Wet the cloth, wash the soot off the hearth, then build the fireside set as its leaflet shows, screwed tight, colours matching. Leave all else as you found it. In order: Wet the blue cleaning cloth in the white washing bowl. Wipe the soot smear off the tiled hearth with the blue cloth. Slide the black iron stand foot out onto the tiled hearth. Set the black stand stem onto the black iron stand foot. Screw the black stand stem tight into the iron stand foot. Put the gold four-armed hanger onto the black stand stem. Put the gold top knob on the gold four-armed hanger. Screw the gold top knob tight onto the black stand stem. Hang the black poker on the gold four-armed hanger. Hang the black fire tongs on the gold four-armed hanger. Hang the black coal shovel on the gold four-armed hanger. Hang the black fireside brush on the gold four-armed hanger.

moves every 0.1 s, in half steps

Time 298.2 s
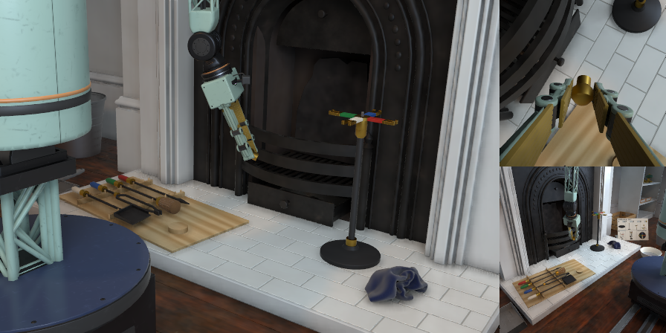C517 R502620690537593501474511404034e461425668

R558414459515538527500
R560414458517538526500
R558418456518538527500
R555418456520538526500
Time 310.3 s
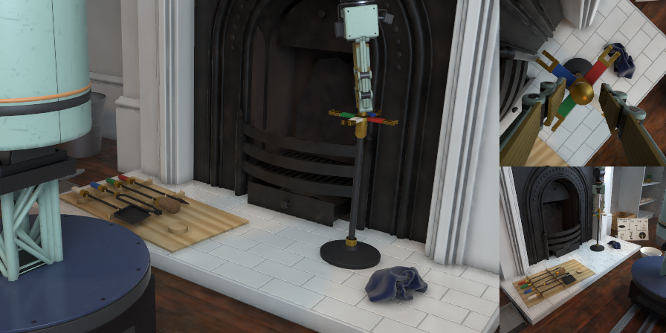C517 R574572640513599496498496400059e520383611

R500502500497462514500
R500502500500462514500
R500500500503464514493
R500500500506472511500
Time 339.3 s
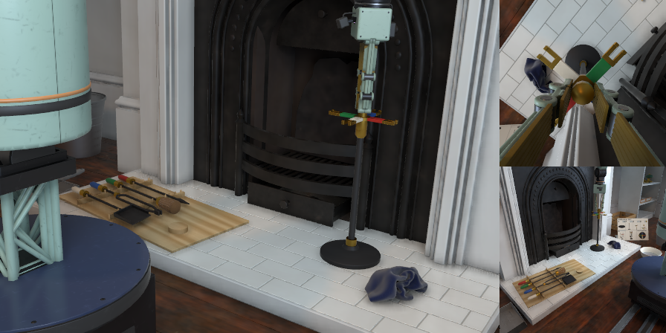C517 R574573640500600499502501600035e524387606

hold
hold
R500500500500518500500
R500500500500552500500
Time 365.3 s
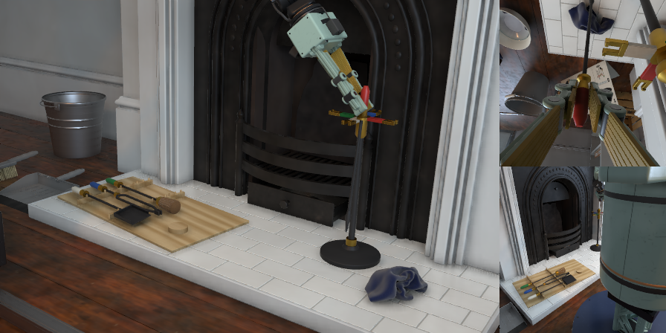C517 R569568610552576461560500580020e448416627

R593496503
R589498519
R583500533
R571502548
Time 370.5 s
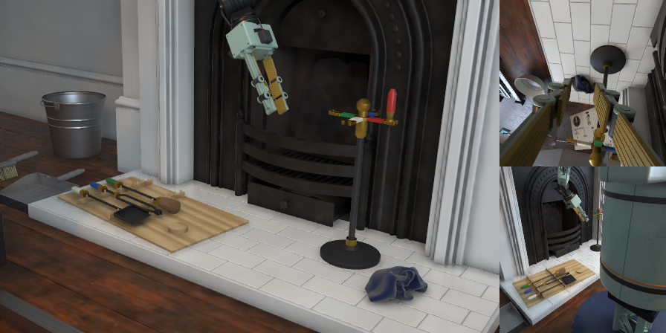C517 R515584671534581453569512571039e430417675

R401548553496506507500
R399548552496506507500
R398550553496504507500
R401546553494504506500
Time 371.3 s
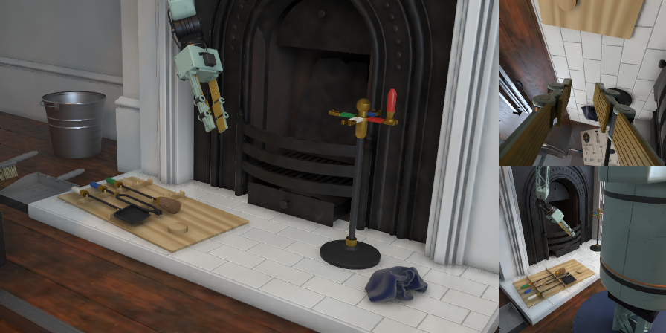C517 R472604694530578446571519567039e411430703

R402546552496502501500
R404548553496502501500
R404546553494500500500
R402546552496500499500
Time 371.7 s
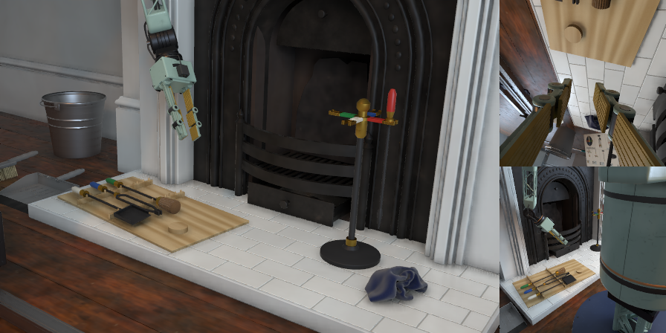C517 R451614706531576442572521566039e397440717

R401546553497498497500
R402546552497498497500
R402546552499498496500
R404546553500498494500
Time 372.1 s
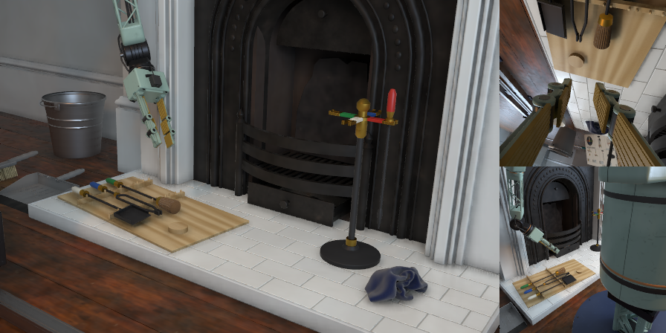C517 R429624718535573441572520567039e379451730

R404546553500498494500
R402546552500496494500
R402548552501496493500
R404546553503496494500
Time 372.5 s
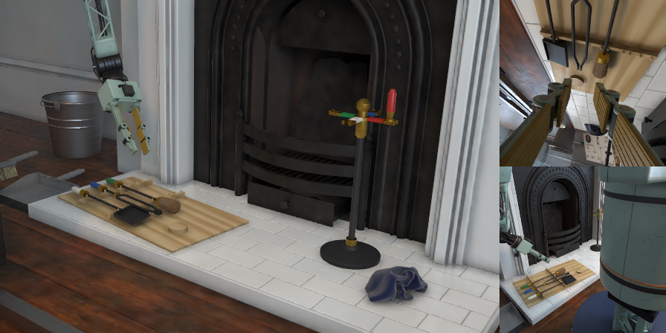C517 R408634729541570442571516569039e359462740

R404546553504496493500
R401546553504496493500
R402548552506496492500
R405546552509496492503
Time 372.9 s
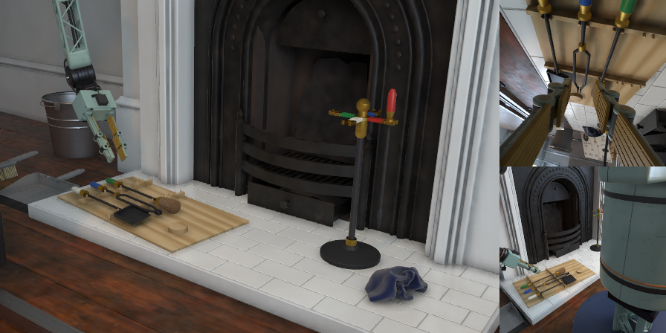C517 R386644741547569445570509571039e337475746

R404546553510494493500
R405544552510494493500
R422538544509496494500
R443528534507498496500
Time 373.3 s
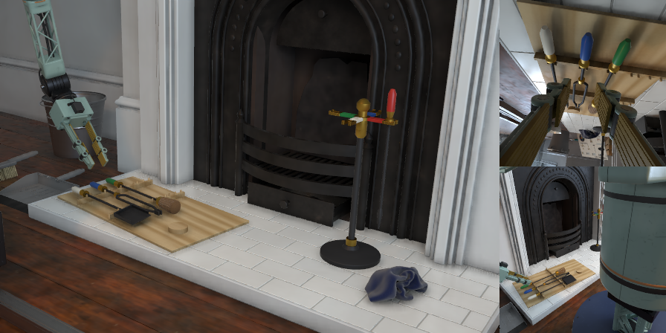C517 R368653751553568449568502573042e317486747

R470516518
hold
hold
hold
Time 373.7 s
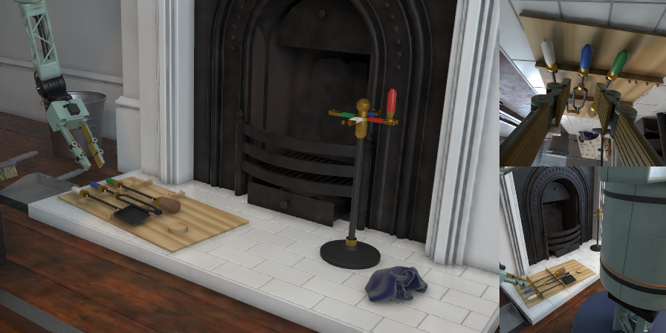C517 R365654752553569450568500573042e313488747

R507516496
R513536487501498501500
R520556480503498503500
R523562477504498501500
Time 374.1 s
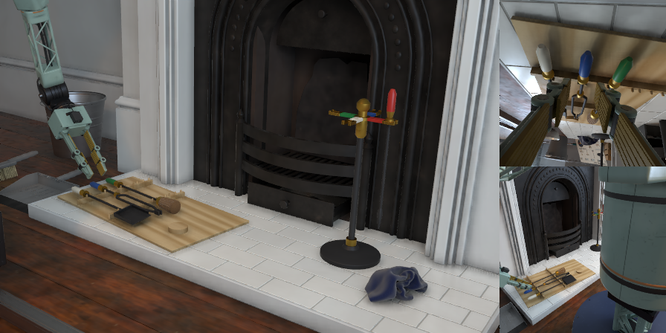C517 R369662750552570451568501574042e315494745

R520558483
R513548487
R509534494
R506524497
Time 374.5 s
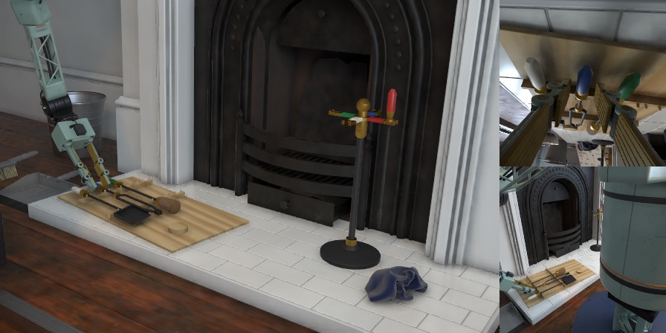C517 R371672747553570451568500574042e317505740

R501512499
hold
hold
R500500500500500500476
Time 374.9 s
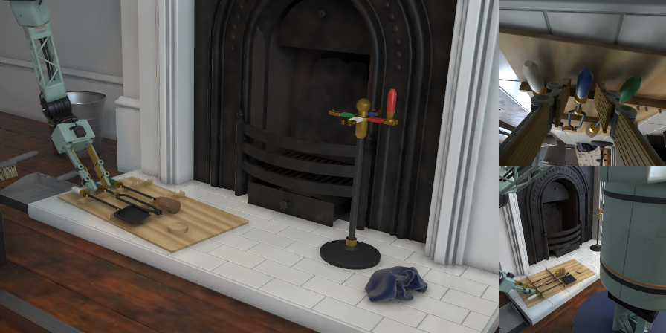C517 R371673747553570452567500574042e317506739

R500500500500500500500
hold
hold
hold
hold
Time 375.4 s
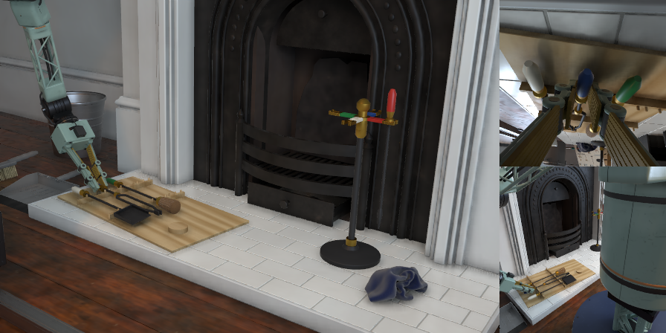C517 R371673747553570452567500574020e317506739

R503484497
R507464496
R509442494
R509430492
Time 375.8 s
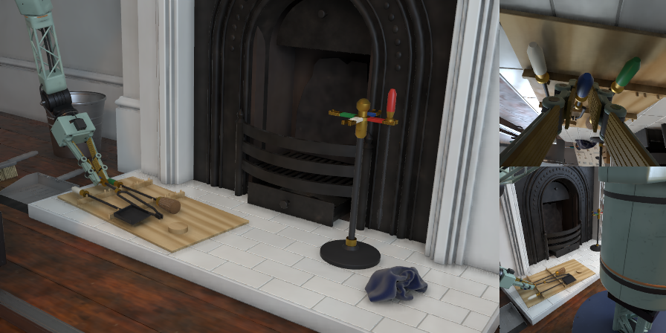C517 R373664746553571453566499575021e319497743

R513422487497502500500
R517422486
R521420482
R524418479
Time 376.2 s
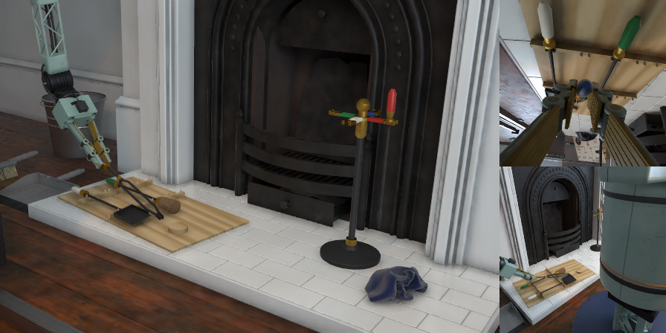C517 R376647742553571454566499575021e323476749

R530414473
R535412468
R541412465
R544416462
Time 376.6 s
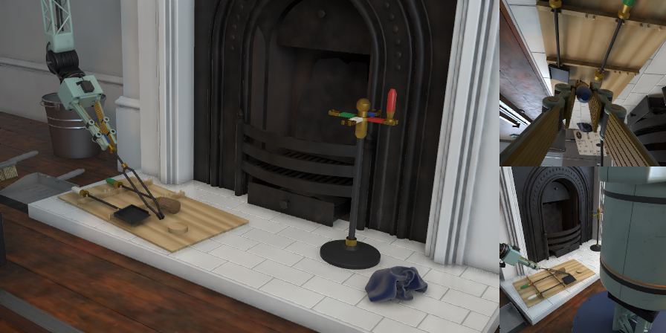C517 R384629735553571454566499575021e331456751

R550420456
R552424453
R557430449
R560434446
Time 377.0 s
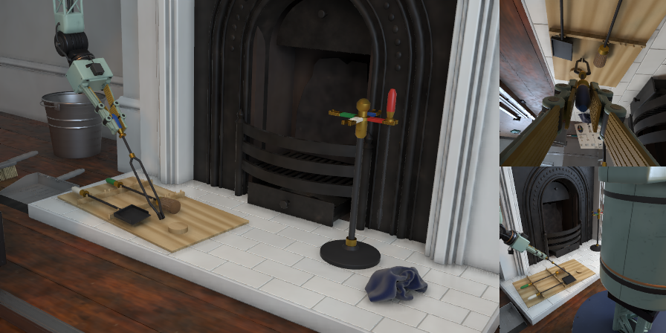C517 R396613725553571454566499575021e343438748

R561440445
R562446444
R562454444
R562460444
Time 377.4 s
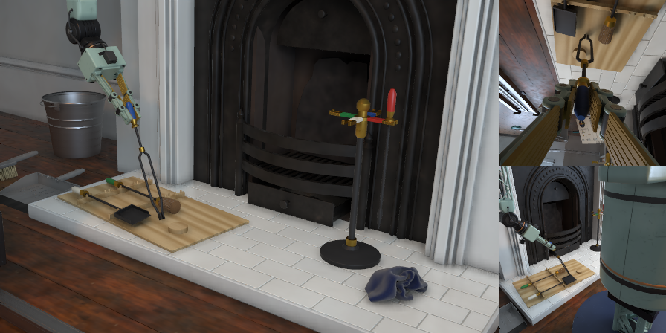C517 R409602713553571453567500574021e358426742

R562468446
R561472445
R557478446
R554482449
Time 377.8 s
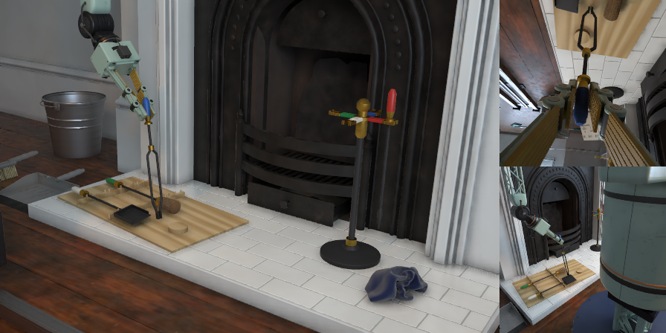C517 R422597701552571453567500574021e372420734

R552488453
R550488456
R540478463
R528464475497500497493
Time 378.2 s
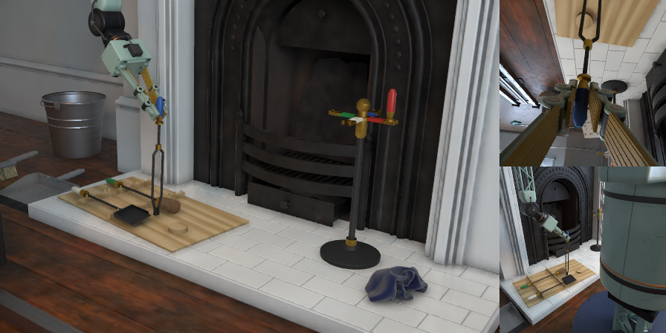C517 R432593692553570452567500574021e383417727

R514446486
R504434496499500499490
R500420500499500499490
R499418501499502499490
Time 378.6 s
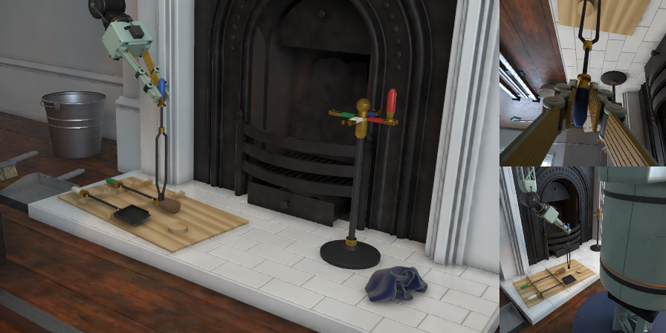C517 R433578691553570453567500575020e383403724

R499428501
R500446500
R500472500
R501490501499500499500
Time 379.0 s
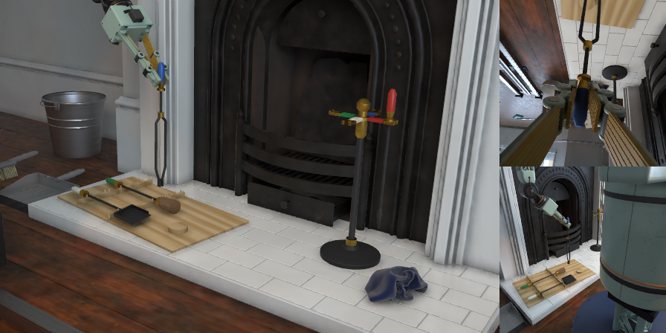C517 R433569691553570452567500574020e382392722

R501498501
hold
R504498501500498500500
R527498496500490500500
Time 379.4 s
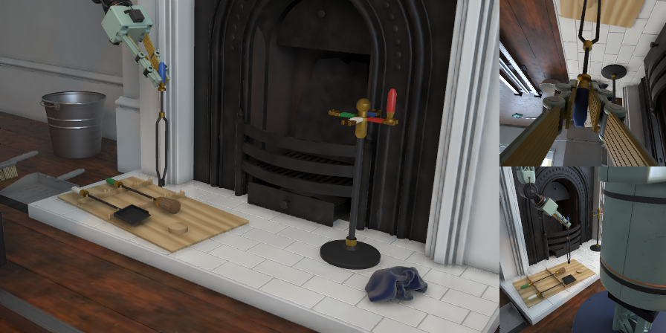C517 R434569691554570453566500575020e381392722

R557498492500480500500
R586498488500468500500
R608496486500460500500
R617496485500458500500
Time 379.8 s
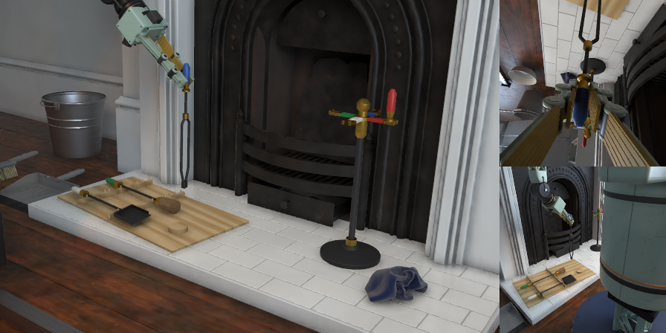C517 R454569688563570467546500589020e393392712

R620496485500456500500
R619496483500456500500
R619496483501456499500
R617496485501454499500
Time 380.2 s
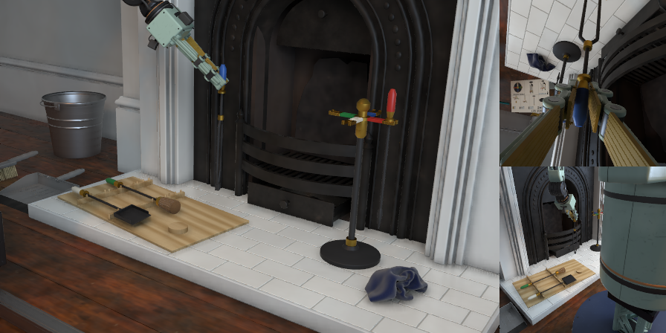C517 R480569685570570488516500599020e412391693

R617496485501454499500
R619496483501454499500
R617496482503454500500
R617494482503454500500
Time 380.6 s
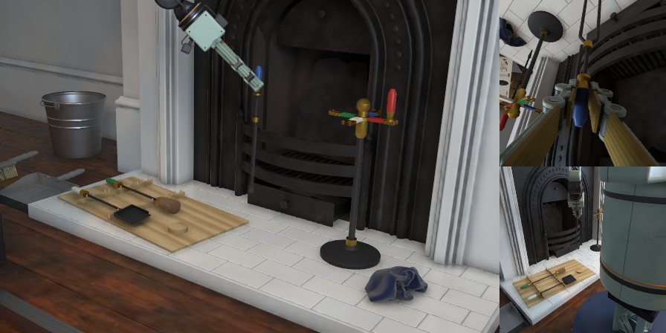C517 R506569682570571511484500599020e428392668

R613494483503456500500
R605494483503460497500
R596494483503462497500
R586496485503464497500
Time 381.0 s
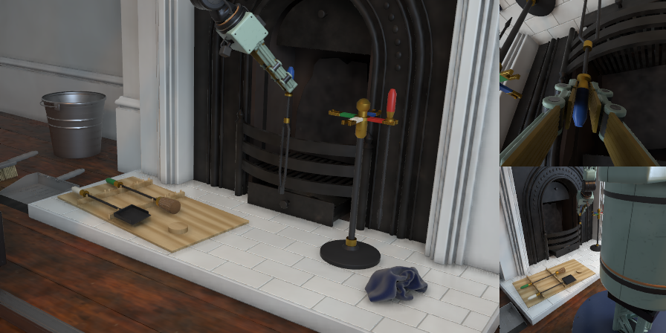C517 R528568680563571531457500590020e439395645

R579496486503468497500
R574494486504472496500
R569496487503474497500
R564498487501476496500
